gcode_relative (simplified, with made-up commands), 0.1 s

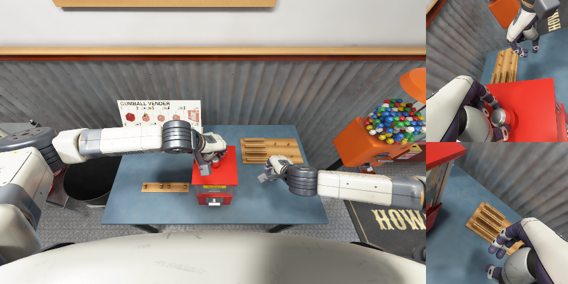R 399 -230 222, 0 0 -100, 100 0 0, 15, tips 15 32 124, 23 62 126, 6 62 126, -10 40 66, -21 39 60. L 409 -7 325, 0 1 -100, -54 84 1, 12, tips 16 -28 124, 16 -67 125, 7 -44 72, -10 -40 64, -21 -39 58. Base. Head 0 56. Camera 121 1 864, 56 0 -83, 0 -100 0

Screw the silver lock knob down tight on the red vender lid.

T1 G91 G1 X0.0 Y0.0 Z0.0 A0.0 B0.0 C0.0 S14.9
T2 G91 G1 X0.1 Y0.1 Z-0.5 A0.2 B0.4 C-8.8 S0.0
T2 M100 (middle) 0.0 -0.1 -1.7
T2 M100 (ring) 0.0 0.0 -1.7
